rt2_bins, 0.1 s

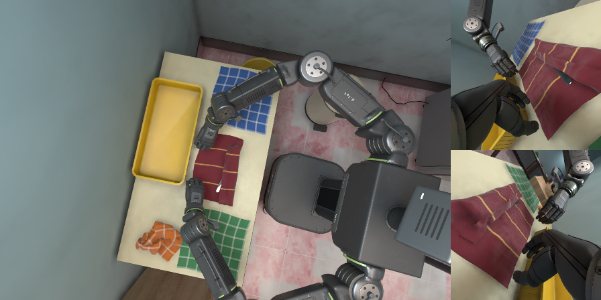R 621 -97 42, 30 3 -95, 0 100 3, 34, tips 13 16 104, 18 63 105, 3 62 105, -11 63 102, -23 65 92. L 608 99 50, 30 0 -95, -9 100 -3, 34, tips 12 -16 104, 18 -62 105, 4 -62 105, -10 -63 102, -23 -64 92. Base. Camera 517 -6 995, 2 -7 -100, -97 -26 0

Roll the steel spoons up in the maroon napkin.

0 129 128 125 128 128 128 147 128 128 128 128 128 128 128 128 128 128 128 128 128 128 128 129 128 124 128 128 128 147 128 128 128 128 128 128 128 128 128 128 128 128 128 128 128 128 128 128
